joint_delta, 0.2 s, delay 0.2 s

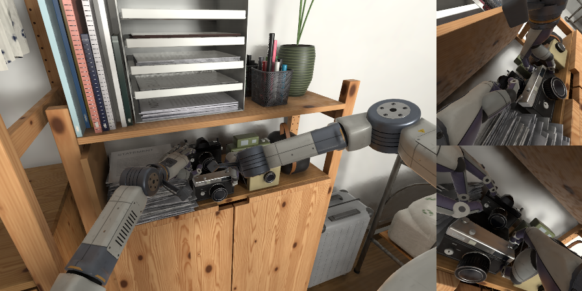R joints 101 11 -113 86 -136 70 -79, 682 -1 57, 31 -4 -95, 94 -14 31, 37, tips 15 23 124, 24 73 125, 7 77 125, -11 42 56, -22 42 51. L joints 52 41 -44 90 70 -38 -19, 701 157 84, 50 -26 -83, -55 64 -54, 8, tips 60 -84 79, 22 -74 129, 4 -139 114, -17 -141 102, -39 -125 83. Torso joints 639. Base. Camera 50 266 520, 85 -29 -45, -33 -94 0

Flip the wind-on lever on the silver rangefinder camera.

R498499499497501497499485t501517496i499490498m500488497r500500500l500500500 L482527509530508502504502t500500500i501495500m500500500r500500500l500499498 B500500500
